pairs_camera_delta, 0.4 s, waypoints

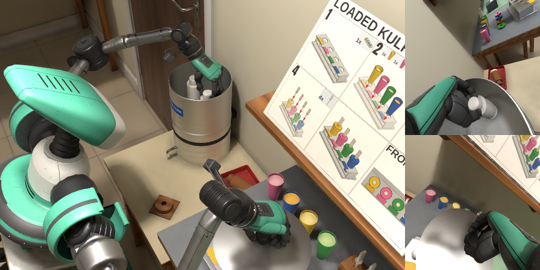R 131 214 981, 2 68 73, 95 -25 20, 25, tips 15 26 124, 21 66 125, 4 66 125, -12 61 122, -28 63 109. L 19 -136 1492, 1 69 73, -85 -37 37, 24, tips 17 -25 124, 24 -64 126, 6 -64 125, -10 -43 55, -22 -41 51. Base. Camera 1887, -2 -69 -73

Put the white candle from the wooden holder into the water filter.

R: position x=+0 y=+0 z=-1 grip=-15 thumb thumb_x=+1 thumb_y=+25 thumb_z=-8 index index_x=-1 index_y=-13 index_z=-4 middle middle_x=+0 middle_y=-11 middle_z=-5 little little_x=+0 little_y=+0 little_z=+0 | L: position x=+0 y=+1 z=+0 rotation rx=+0.3 ry=+24.9 rz=+26.1 grip=-15 thumb thumb_x=+0 thumb_y=-27 thumb_z=-9 index index_x=-2 index_y=+12 index_z=-4 middle middle_x=+0 middle_y=+10 middle_z=-4 ring ring_x=+0 ring_y=+1 ring_z=+0 little little_x=+0 little_y=+0 little_z=+0 | base forward=+0 left=+0 turn_left=+0.0
